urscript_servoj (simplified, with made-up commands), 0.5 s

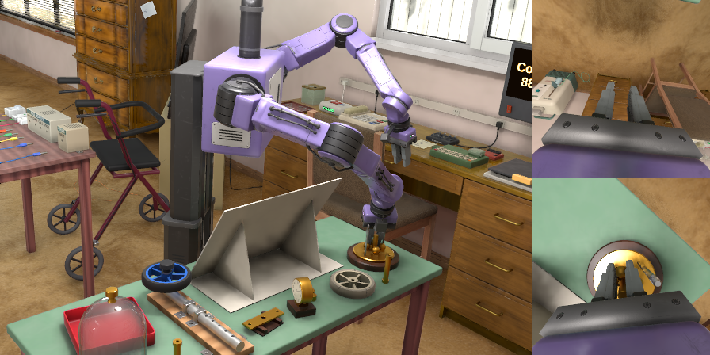R joints 82 20 60 85 87 49 -56, 463 -9 51, -7 31 -95, 98 21 0, 19. L joints 125 35 38 106 73 71 -88, 529 245 231, 20 23 -95, -76 65 0, 26. Torso joints 832. Base. Camera 407 -1773 884, -15 92 -35, 98 18 6
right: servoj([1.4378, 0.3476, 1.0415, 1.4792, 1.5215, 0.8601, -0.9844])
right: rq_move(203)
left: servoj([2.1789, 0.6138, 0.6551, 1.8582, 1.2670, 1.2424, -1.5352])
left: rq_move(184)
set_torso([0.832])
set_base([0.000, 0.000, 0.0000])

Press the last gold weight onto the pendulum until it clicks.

right: servoj([1.4448, 0.3513, 1.0421, 1.4871, 1.5204, 0.8631, -0.9819])
right: rq_move(255)
left: servoj([2.1780, 0.6119, 0.6561, 1.8593, 1.2660, 1.2423, -1.5313])
set_base([0.000, 0.000, -0.0006])
